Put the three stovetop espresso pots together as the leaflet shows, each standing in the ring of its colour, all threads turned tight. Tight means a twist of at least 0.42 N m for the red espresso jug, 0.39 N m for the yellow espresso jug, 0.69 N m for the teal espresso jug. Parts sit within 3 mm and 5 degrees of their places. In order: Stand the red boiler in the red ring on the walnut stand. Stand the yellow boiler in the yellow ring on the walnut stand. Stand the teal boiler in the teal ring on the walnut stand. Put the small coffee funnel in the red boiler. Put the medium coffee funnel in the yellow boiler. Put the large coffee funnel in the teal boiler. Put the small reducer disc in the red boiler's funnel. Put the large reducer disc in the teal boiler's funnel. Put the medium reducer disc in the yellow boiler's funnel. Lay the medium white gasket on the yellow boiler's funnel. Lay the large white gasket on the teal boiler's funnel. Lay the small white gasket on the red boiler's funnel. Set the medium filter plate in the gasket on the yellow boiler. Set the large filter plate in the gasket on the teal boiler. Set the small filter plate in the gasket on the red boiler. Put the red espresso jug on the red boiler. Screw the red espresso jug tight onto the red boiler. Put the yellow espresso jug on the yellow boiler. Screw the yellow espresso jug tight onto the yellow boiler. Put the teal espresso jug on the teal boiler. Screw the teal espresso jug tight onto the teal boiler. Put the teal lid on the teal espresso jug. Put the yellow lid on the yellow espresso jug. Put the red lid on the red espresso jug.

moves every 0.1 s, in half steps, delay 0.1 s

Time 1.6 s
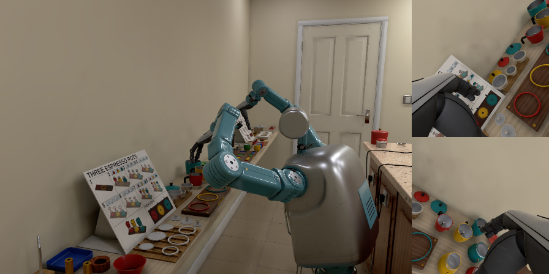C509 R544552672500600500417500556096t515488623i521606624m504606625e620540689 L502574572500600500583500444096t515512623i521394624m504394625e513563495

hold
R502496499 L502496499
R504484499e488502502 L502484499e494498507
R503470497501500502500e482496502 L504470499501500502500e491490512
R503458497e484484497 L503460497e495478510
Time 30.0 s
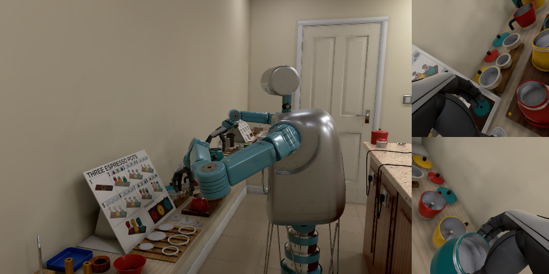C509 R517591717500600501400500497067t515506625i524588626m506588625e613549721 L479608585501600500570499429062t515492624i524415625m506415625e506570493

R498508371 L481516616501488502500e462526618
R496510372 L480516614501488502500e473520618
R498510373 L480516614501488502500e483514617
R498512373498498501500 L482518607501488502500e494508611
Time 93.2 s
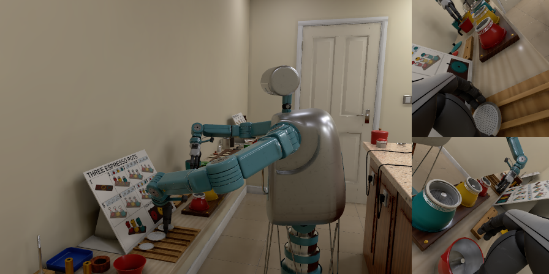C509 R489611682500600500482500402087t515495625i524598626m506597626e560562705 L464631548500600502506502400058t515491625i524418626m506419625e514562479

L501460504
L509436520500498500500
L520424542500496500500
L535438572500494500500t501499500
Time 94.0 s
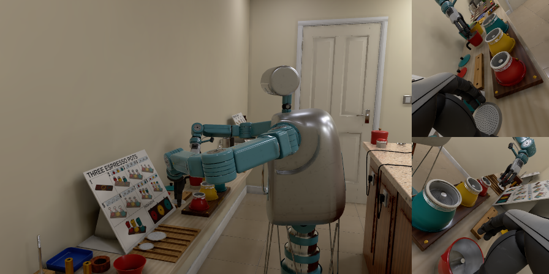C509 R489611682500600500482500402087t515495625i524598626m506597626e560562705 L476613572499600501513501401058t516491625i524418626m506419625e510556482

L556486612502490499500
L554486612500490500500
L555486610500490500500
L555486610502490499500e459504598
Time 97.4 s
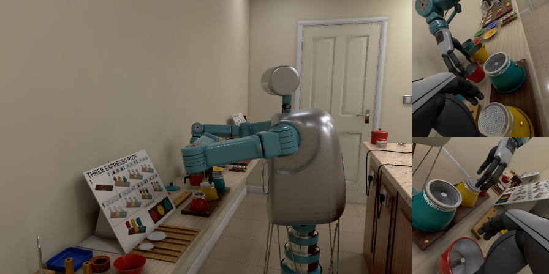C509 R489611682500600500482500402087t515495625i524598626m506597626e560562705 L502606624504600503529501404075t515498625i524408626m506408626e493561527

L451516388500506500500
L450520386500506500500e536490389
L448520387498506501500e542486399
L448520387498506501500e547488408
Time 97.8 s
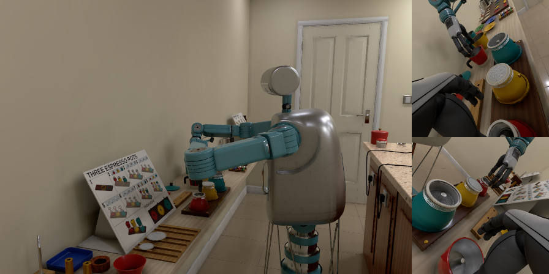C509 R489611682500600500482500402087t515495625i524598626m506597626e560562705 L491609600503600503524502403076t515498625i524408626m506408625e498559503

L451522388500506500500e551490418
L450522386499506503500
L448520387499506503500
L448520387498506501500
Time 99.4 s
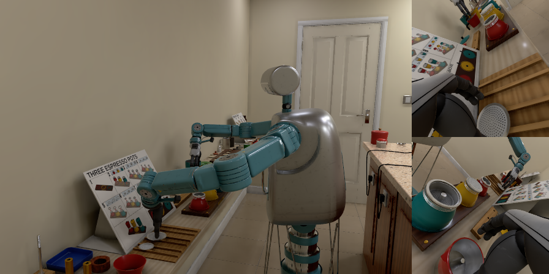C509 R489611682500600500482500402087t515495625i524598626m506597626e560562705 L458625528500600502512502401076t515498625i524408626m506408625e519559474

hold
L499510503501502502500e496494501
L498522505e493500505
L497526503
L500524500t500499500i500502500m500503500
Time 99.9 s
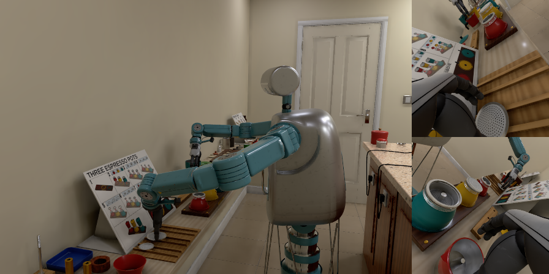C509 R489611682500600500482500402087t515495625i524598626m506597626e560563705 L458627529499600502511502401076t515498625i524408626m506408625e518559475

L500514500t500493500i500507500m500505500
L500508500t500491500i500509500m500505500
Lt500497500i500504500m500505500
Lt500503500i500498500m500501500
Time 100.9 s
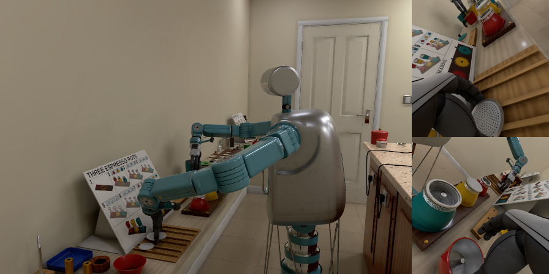C509 R489611682500600500482500402087t515495625i524598626m506597626e560563706 L458631529500600502511502401067t515495625i524413626m506412625e518560475

L501460504
L509436520
L519424546500498500500
L530440576500496500500
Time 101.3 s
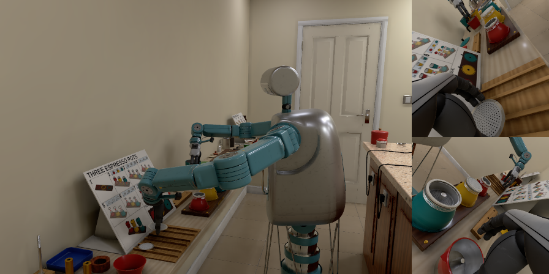C509 R489611682500600500482500402087t515495625i524598626m506597626e560563706 L459620532499600502512502401067t515495625i524413626m506412625e519557474

L542466602500496500500
L548482614500496500500
L548488614500496500500e468498529
L548488614502496499500
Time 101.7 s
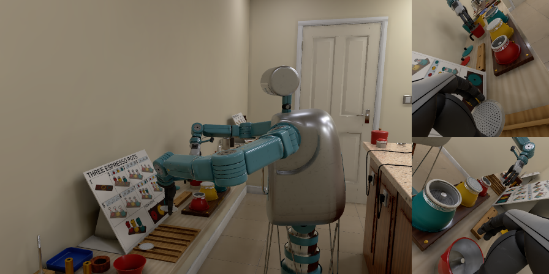C509 R489611682500600500482500402087t515495625i524598626m506597626e560563705 L468613554499600501515501401067t515495625i524413626m506412625e517556475

L549488616502496499500
L549490616502494499500
L548490614502494499500
L548488614e449504576
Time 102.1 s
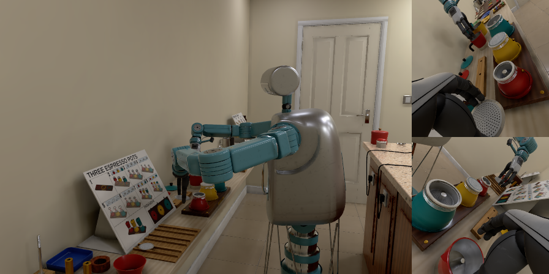C509 R489611682500600500482500402087t515495625i524598626m506597626e560562705 L480611582499600501519502402067t515495625i524413626m506412625e505557489

L548488614500496500500e449502587
L548488614500494500500e453506594
L549488616502494499500e459510604
L548488614502496499500e468508610
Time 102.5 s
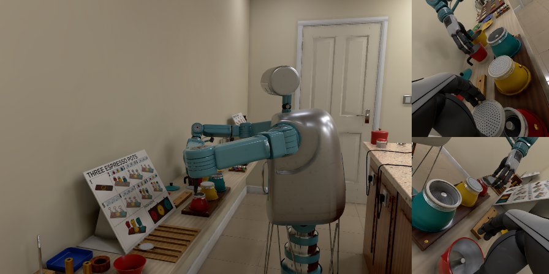C509 R489611682500600500482500402087t515495625i524598626m506597626e560562705 L490609603499600501521501402067t515495625i524413626m506412625e497558504

L548490614502496499500e476506615
L548488614500496500500
L548488614501494502500
L548488614
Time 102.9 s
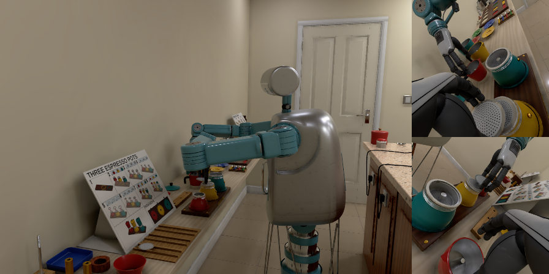C509 R489611682500600500482500402087t515495625i524598626m506597626e560563705 L501606628500600501525501403067t515495625i524413626m506412625e492559529

L548490613502496499500
L546494609500496500500e527494614
L543498601501496502500e534492605
L532506576503496501500e530500576
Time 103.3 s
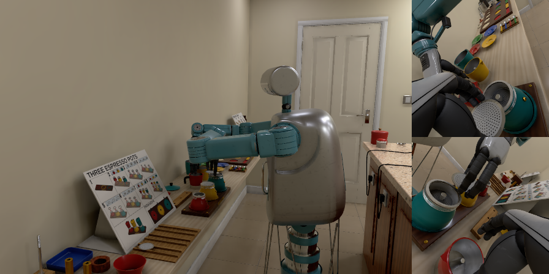C509 R489611682500600500482500402087t515495625i524598626m506597626e560562705 L511604652500600501528501404067t515495625i524413626m506412625e496559555

L519512546
L508512521
hold
hold
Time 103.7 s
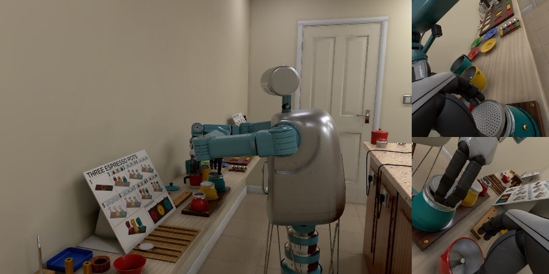C509 R489611682500600500482500402087t515495625i524598626m506597626e560562705 L515606661499600502529502404067t515495625i524413626m506412625e501559567

hold
L496504499502500495500
L494508500506500487500
L496512499505500490500
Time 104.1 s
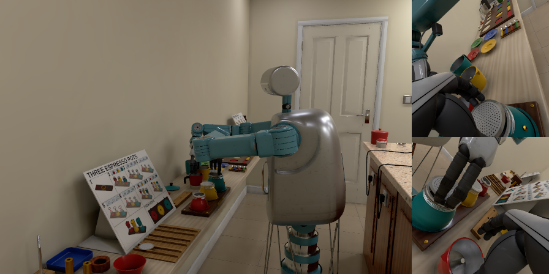C509 R489611682500600500482500402087t515495625i524598626m506597626e560562705 L515607661502600503529502404067t515495625i524413626m506412625e501560566

L500514500502500495500
L500510500
Lt500501500m500499500
Lt500502500i500498500m500498500
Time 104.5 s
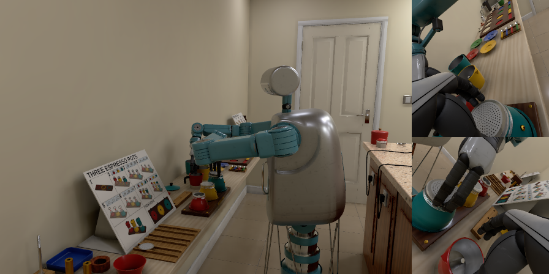C509 R489611682500600500482500402087t515495625i524598626m506597626e560562705 L515609662506600505529503404067t515495625i524413626m506412625e500563565

L500504500t500503500i500497500m500497500
Li500497500
L500500500t500502500
Lm500499500
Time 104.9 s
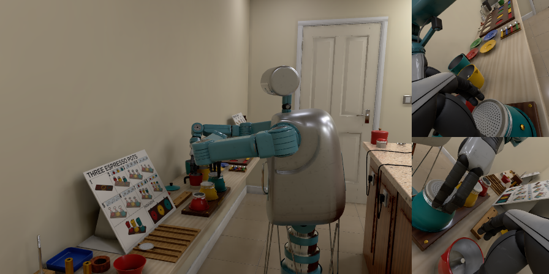C509 R489611682500600500482500402087t515495625i524598626m506597626e560562705 L515609661506600505529503404073t515498625i524410626m506409625e501563565

Li500499500m500498500
L500496500t500498500i500502500m500503500
L500480500t500493500i500504500m500505500
L497464491t500491500
L481470454500506500500t500496500i500504500m500505500
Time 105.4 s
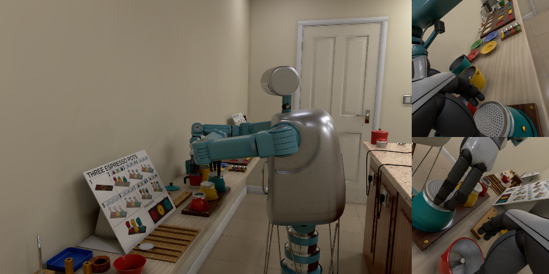C509 R489611682500600500482500402087t515495625i524598626m506597626e560562705 L515606661506600505529503404067t515494625i524412626m506412625e500562565

L464486413500510500500t500497500i500504500m500505500
L455500389500512500500t500498500i500504500e465496387
L453508383498514501500t500500499i500499500m501500500
L453512383498514501500t500499500i500499500m500500499
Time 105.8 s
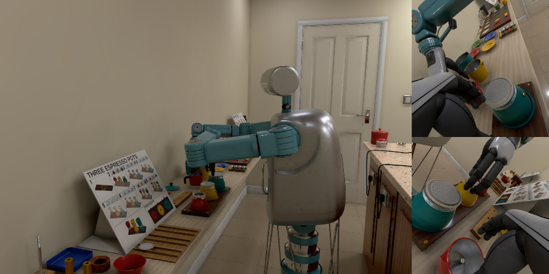C509 R489611682500600500482500402087t515495625i524598626m506597626e560563705 L507604642505600505522504403058t515490625i524416626m506417625e494560549

L454514380498514501500t500501500i500500499m500501500
L453516379498514501500t500499500i500502500
L452514381498514501500e517494383
L452514381498514501500e525490389
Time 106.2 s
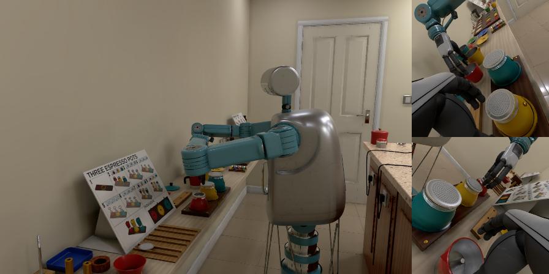C509 R489611682500600500482500402087t515495625i524598626m506597626e560563706 L496606617504600504512503401058t515490624i524416625m506418625e493561522

L452514381498514501500t500499500i500501500e534492396
L452514381498514501500e540496405
L452514381498512501500e542498417
L452514381498512501500e543496425
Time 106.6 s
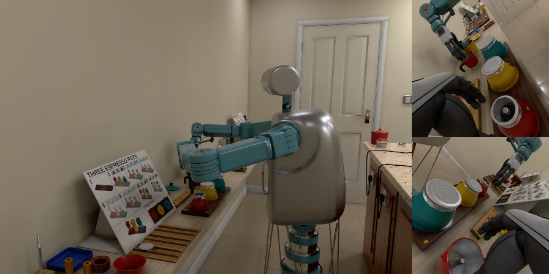C509 R489611682500600500482500402087t515495625i524598626m506597626e560562705 L486609591504600503502503400056t515489624i524417626m506418625e500560499

L451512384499514503500e542494435
L453514383499514503500e540494447
L453514383498514501500e535494457
L452514381498514501500
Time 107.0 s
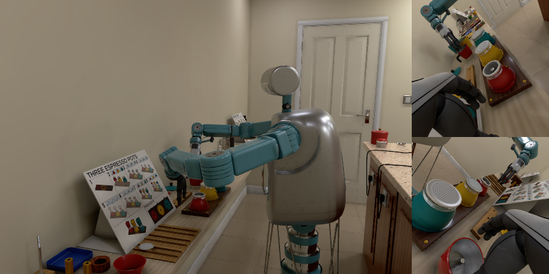C509 R489610682500600500482500402087t515495625i524598626m506597626e560562705 L475612566503600503492503400056t515489624i524417625m506418625e509559484

L450514382499514503500
L453514383499514503500
L453512383499514503500
L453514383498514501500
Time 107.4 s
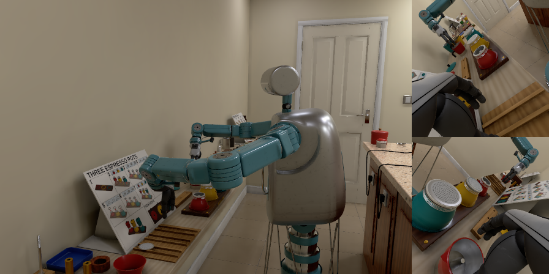C509 R489611682500600500482500402087t515495625i524598626m506597626e560562705 L465615540502600503482503402056t515489624i524417625m506418625e514559478

L453516383496514501500e487498511
L455520389497514503500
L457522399497512503500
L471532434
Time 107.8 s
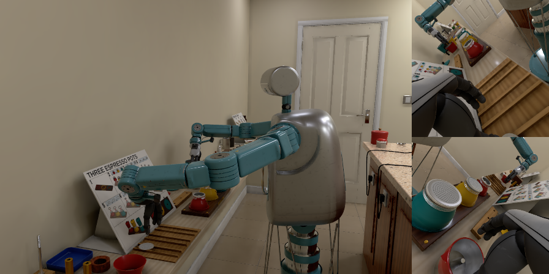C509 R489611682500600500482500402087t515495625i524598626m506597626e560563706 L454618516501600503472503404056t515489624i524417625m506418625e513559480

L487538471498504501500
L495526493
hold
hold
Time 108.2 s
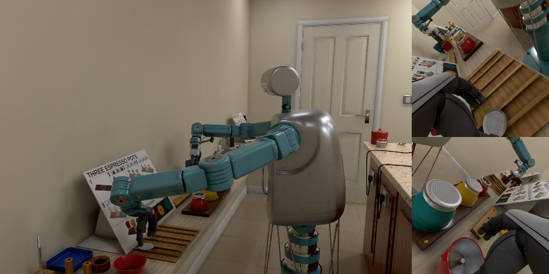C509 R489611682500600500482500402087t515495625i524598626m506597626e560563706 L452624509501600502470503405056t515489624i524417625m506418625e509562486

L500500500
L500502500
L502514499
L503526501497498499500
L503530501
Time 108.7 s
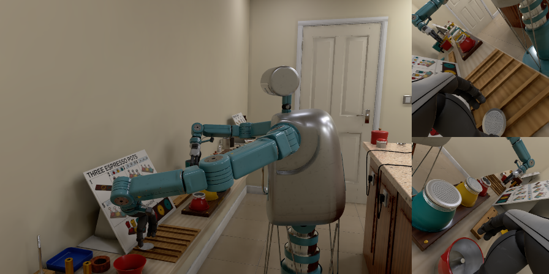C509 R489611682500600500482500402087t515495625i524598626m506597626e560563706 L452625509500600502470502405056t515489624i524417625m506418625e509563486

L500528500t500497500i500503500m500503500
L500516500t500495500i500505500m500505500
L500506500i500505500m500505500
L500502500t500496500i500505500m500505500
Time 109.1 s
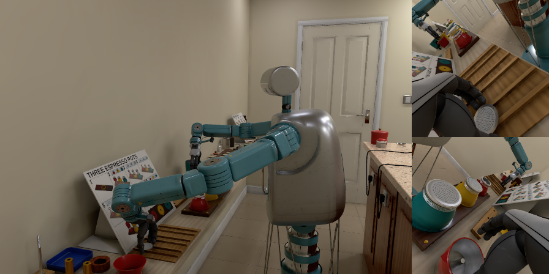C509 R489611682500600500482500402087t515495625i524598626m506597626e560563706 L452631509501600501471501404051t515487624i524420626m506420625e508565487

Lt500496500i500505500m500505500
Lt500499500i500500499m500501500
Li500499500m500499500
hold
Lt500499500
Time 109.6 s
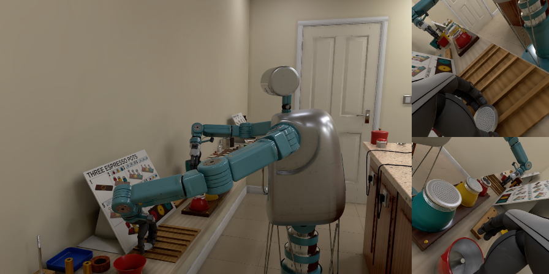C509 R489611682500600500482500402087t515495625i524598626m506597626e560563706 L452631509501600501471501404047t515485624i524423625m506423626e508565487

L500496500t500499500i500501500m500502500
L501480502
L503464509
L519460540500492500500t500498500
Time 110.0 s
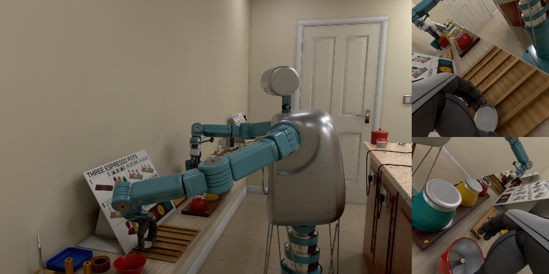C509 R489611682500600500482500402087t515495625i524598626m506597626e560563706 L452628510501600501471501404047t515485624i524423625m506423626e508564487

L535464577500484500500m500501499e540474451
L547470600500480500500e539474456
L553476610503478501500
L555480614502478499500
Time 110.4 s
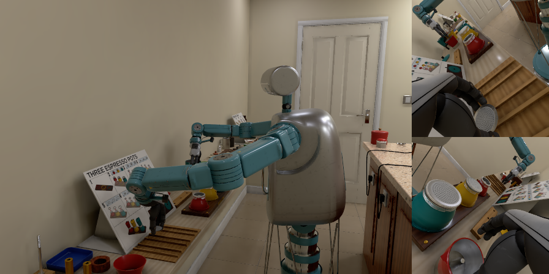C509 R489610682500600500482500402087t515495625i524598626m506597626e560562705 L460621526500600500482500402046t515485625i524423625m506423625e515559478

L555480616502478499500
L553480617502478499500
L553480617502478499500
L553480617503478501500e476496522
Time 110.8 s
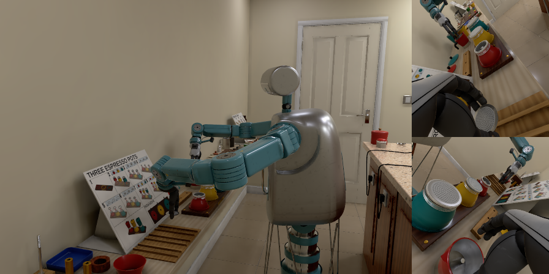C509 R489611682500600500482500402087t515495625i524598626m506597626e560562705 L472617551500600500499500400046t515485625i524423625m506423625e517558476

L555482616503478501500
L555480614502478499500
L553480615502476499500
L551484611502476499500
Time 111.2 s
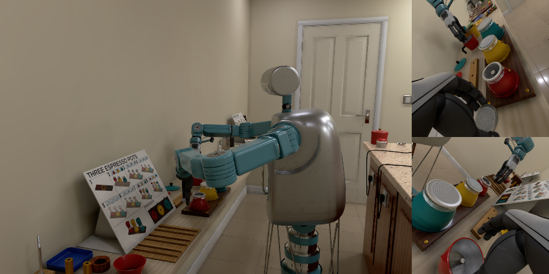C509 R489611682500600500482500402087t515495625i524598626m506597626e560562705 L484612576499600500515500401046t515485625i524423625m506423625e510559483

L549488604502480499500
L538498580502484499500
L524506553502488499500
L512508526
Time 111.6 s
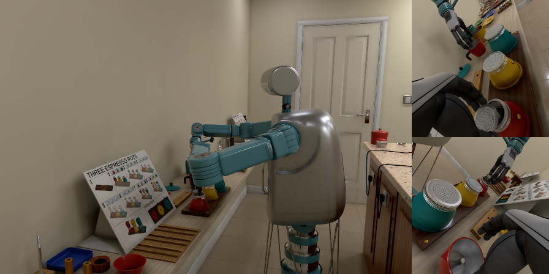C509 R489611682500600500482500402087t515495625i524598626m506597626e560562705 L493611595500600500528501404046t515485625i524423625m506423625e501563498

hold
hold
hold
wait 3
R501512502499498498500 L504504499
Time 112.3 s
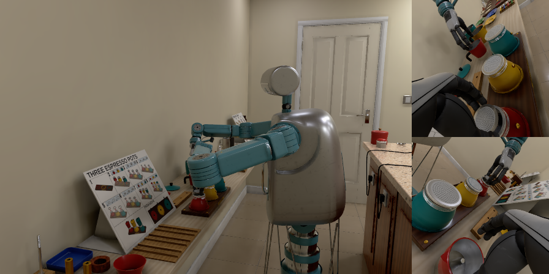C509 R489611682500600500482500402087t515495625i524598626m506597626e560562705 L494612597500600501530501404046t515485625i524423625m506423625e500564501

R501522504 L506508498
R501526502 L504510499
R500526500t500502500i500499500m500498500 L501510502t500499500m500501500
R500524500t500507500i500493500m500492500 L500508500
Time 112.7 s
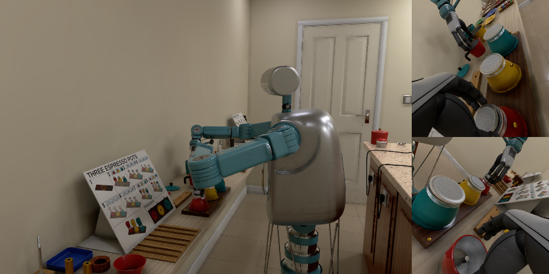C509 R489614683501600500483500402087t515495625i524598626m506597626e559564705 L495613597500600501530501404046t515485625i524423625m506423625e500565501

R500522500t500511500i500490500m500488500 L500506500t500501500i500499500m500499500
R500516500t500510500i500491500m500488500 Li500498500m500498500e498494501
Rt500509500i500491500m500502500 Lt500502500i500497500m500497500
Ri499499500m500497499 Lt500503500i500497500m500497500
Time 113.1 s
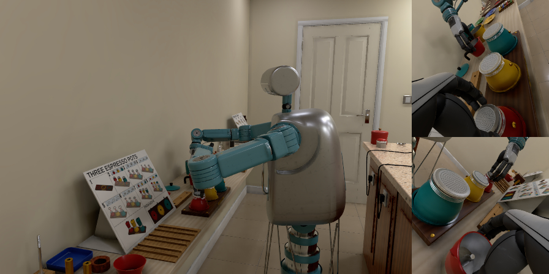C509 R489619682501600500483500402069t515504625i524589626m506589626e559566704 L495614597500600501530501404048t515485625i524423625m506422625e500565501

Rt501522499i499493500m500489498 Lt500504500i500496500m500496500
Rt502536495i498484500m500481497 Lt500503500
Rt502537494i498482499m500481497
R500498500t502539492i498480498m500478496 L500498500501500502500t500502500i500497500m500498500
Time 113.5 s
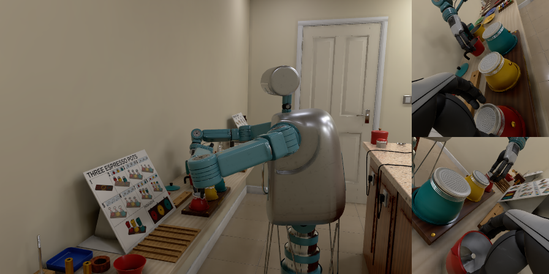C509 R489619683501600500483500402066t515508625i524588626m506588625e559566704 L495614597500600501530501404056t515489625i524418625m506418625e500565501

R500480500 L504488499501504508500t500507500i500492500m500492500
R499456498 L509480495504510516500t500512500i500487500m500487500
R500424487 L516486490507518531500t500516500i500484500m500484500
R502402470 L520500486508526546500t500513499i500491500m500488500
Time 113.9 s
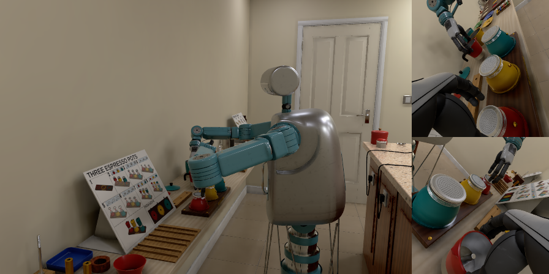C509 R489613682501600500482500402065t515508625i524587626m506588625e559564705 L495612597491600503524505403075t515498625i524408626m507408625e500564500

R506410436e501464508 L524508485510530552500t500507499i500494499
R509434403t502537492m500480496e496474501 L526512484511532553500i500498500
R509462384500502500500e489490493 L524516485511532553500t500501500
R510480375t502536494i499482499e479500484 L522518484511530553500
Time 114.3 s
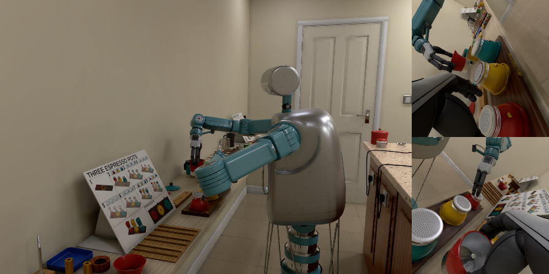C509 R490596666500600501482501402065t515508625i524587626m506588625e559558706 L499613594456588517497518402094t515507624i524399625m507399625e506568492

R511490373t501533495i499484499m500482497e472502476 L522518484511530553500
R511490373t501530496i499486500m500483498e465500468 L520518484512530555500
R509490373498502501500t501527497i498487500m499485498e461498463 L520522484512530555500
R509492373t501526497i498488499e458496456 L517524483511530553500
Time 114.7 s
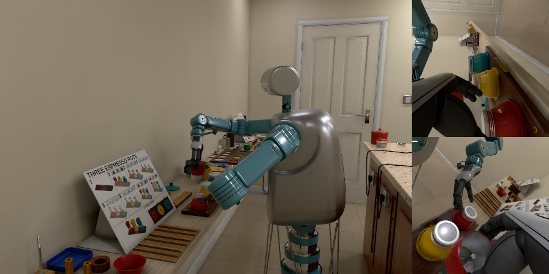C509 R492593639500600501481501402065t515507625i525587626m507588625e553557701 L503616591431563537468519407094t515508624i524399626m507399625e516574482

R509492373t501527497e455494446 L515526484509528548500
R511490373t502533495i499484499m500483497e452492439 L512528487507524542500
R510496377500502500500t502535494m500482497e455494436 L499526498503516526500
R509504390e460496436 L484520510
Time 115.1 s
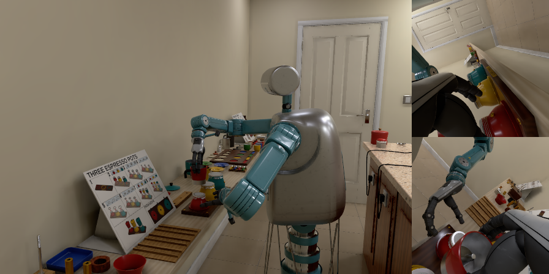C509 R494592611500600501480501402065t515507625i524587625m506588625e543556689 L506621589424536554446511417094t515508624i524399626m507399625e528579475

R505520428e478506457 L468516522
R503532467 L460518530t500497500i500502500m500503500
R502522493t501533495 L462516529t500494500i500505500m500505500
R500508500 L468512522m500505500
